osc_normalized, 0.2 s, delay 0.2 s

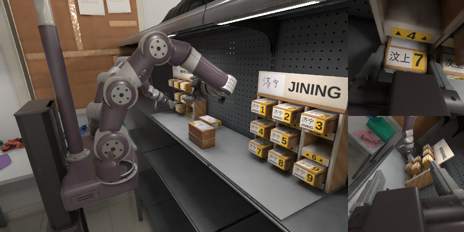R 437 -15 259, -10 98 -18, 55 20 81, 91. L 578 475 54, 82 0 -58, 0 -100 0, 78. Base. Camera 15 -787 423, 38 87 -31, 91 -42 -6

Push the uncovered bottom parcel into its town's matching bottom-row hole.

[0.000, 0.000, 0.000, 0.000, 0.000, 0.000, -0.94, -0.158, -0.001, -0.003, 0.000, 0.001, 0.007, -0.66, 0.000, 0.000, 0.000]
